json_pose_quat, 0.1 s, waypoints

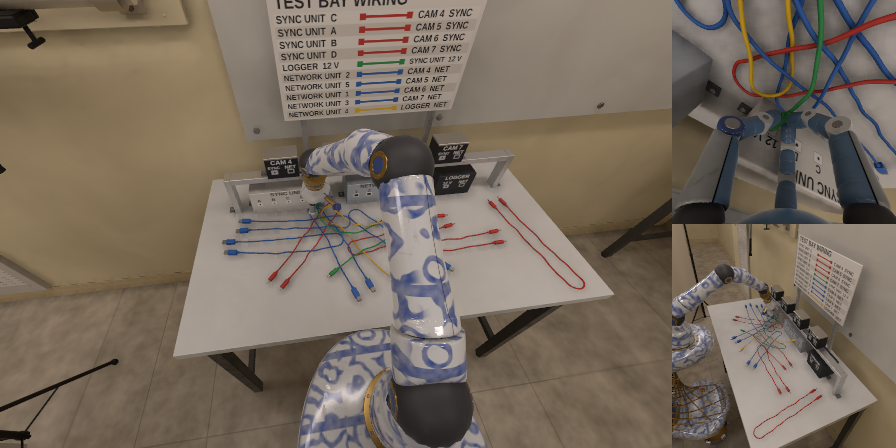R 673 115 851, 34 -1 -94, -16 99 -7, 6, tips 0 -13 146, 9 8 142, -3 8 144. Base. Head -8 50. Camera 16 140 1523, 64 -9 -77, -14 -99 0
{"arm": {"position": [0.673, 0.115, 0.851], "rotation": [0.172, -0.083, 0.981, -0.019], "gripper": 0.006, "thumb": [0.000, -0.013, 0.146], "index": [0.009, 0.008, 0.142], "middle": [-0.003, 0.008, 0.144]}, "base": [0.000, 0.000, 0.000], "head": [-0.140, 0.872]}

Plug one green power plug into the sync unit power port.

{"arm": {"position": [0.679, 0.116, 0.853], "rotation": [0.175, -0.082, 0.981, -0.022], "gripper": 0.019, "thumb": [0.000, 0.015, 0.127], "index": [-0.012, -0.008, 0.124], "middle": [0.019, -0.014, 0.120]}, "head": [-0.146, 0.872]}
